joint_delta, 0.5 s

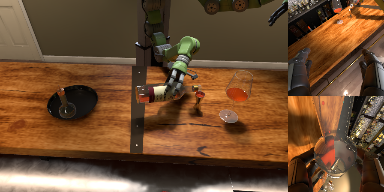R joints 19 7 41 85 -13 -100 41, 562 -542 1224, 32 -84 -44, 53 -23 82, 57, tips 19 -38 146, 18 34 146, -18 40 146, -18 -42 147. L joints 23 50 42 35 120 -148 69, 673 224 1345, 27 -75 -60, -95 -12 -28, 126, tips 18 74 147, 18 -74 147, -18 -74 147, -18 74 147. Torso joints 824. Camera 1018 -1071 1851, -56 48 -68, 66 75 -1

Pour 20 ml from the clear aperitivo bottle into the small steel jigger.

R489502497500462509476485t500531492i500460485m500457486r500544486 L501499501500501499501500
